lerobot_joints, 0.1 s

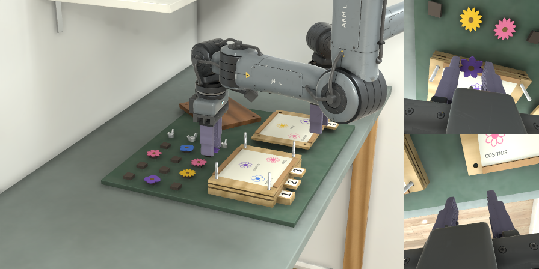R joints -24 25 -46 119 12 -85 39, 166 -103 95, 0 0 -100, 0 -100 0, 44. L joints -8 4 -24 100 1 -91 28, 353 109 93, 1 0 -100, 7 -100 0, 35. Torso joints 741. Base. Camera -207 1351 737, 39 -83 -41, -91 -42 -1
{"right_j1.pos": -24.3, "right_j2.pos": 25.3, "right_j3.pos": -45.7, "right_j4.pos": 119.4, "right_j5.pos": 11.6, "right_j6.pos": -84.6, "right_j7.pos": 39.1, "right_grip.pos": 47, "left_j1.pos": -8.0, "left_j2.pos": 3.9, "left_j3.pos": -23.9, "left_j4.pos": 100.2, "left_j5.pos": 1.0, "left_j6.pos": -91.1, "left_j7.pos": 27.5, "left_grip.pos": 37, "t1.pos": 741.3, "forward.pos": 0.0, "left.pos": 0.0, "turn_left.pos": 0.0}

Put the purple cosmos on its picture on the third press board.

{"right_j1.pos": -34.0, "right_j2.pos": 22.6, "right_j3.pos": -31.6, "right_j4.pos": 122.0, "right_j5.pos": 8.4, "right_j6.pos": -81.6, "right_j7.pos": 29.7, "right_grip.pos": 47, "left_j1.pos": -11.6, "left_j2.pos": 7.0, "left_j3.pos": -30.1, "left_j4.pos": 106.0, "left_j5.pos": 4.1, "left_j6.pos": -92.7, "left_j7.pos": 33.7, "left_grip.pos": 35, "t1.pos": 741.3, "forward.pos": -0.1, "left.pos": -0.1, "turn_left.pos": 0.0}
